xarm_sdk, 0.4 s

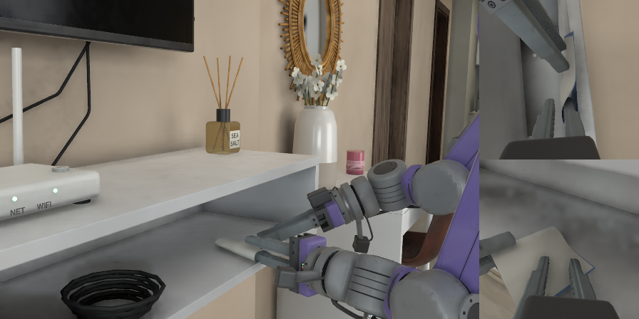R 570 -223 900, 80 43 -42, 47 -88 0, 24. L 556 -153 905, 94 -34 -3, -3 1 -100, 10. Camera 179 563 1160, 49 -86 -14, -87 -49 1
right.set_servo_cartesian([570.2, -222.9, 899.6, -179.8, -65.3, 27.7])
right.set_gripper_position(255)
left.set_servo_cartesian([555.7, -153.4, 905.3, -91.6, 0.2, -110.1])
left.set_gripper_position(109)

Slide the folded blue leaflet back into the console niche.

right.set_servo_cartesian([570.6, -222.9, 896.8, -180.0, -64.7, 28.0])
left.set_servo_cartesian([521.8, -141.0, 909.5, -91.9, -0.2, -110.1])
left.set_gripper_position(123)
